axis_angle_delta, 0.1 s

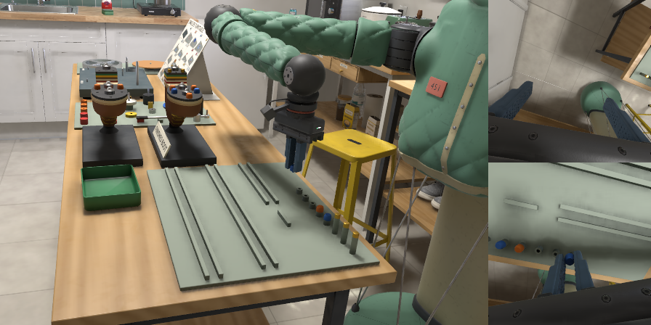R 565 -39 890, 0 0 -100, 27 -96 0, 15. L 563 563 1156, 0 0 -100, 0 -100 0, 110. Base. Camera 1141 789 1306, -44 -81 -39, -89 45 7

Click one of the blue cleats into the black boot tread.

right position: 3.5 -4.1 3.2; rotation: -0.01 -0.01 1.00 3.1; gripper: 0.8
left position: 0.0 -0.1 0.0; rotation: 0.95 0.30 -0.08 0.1
base: 0.0 0.0 0.0
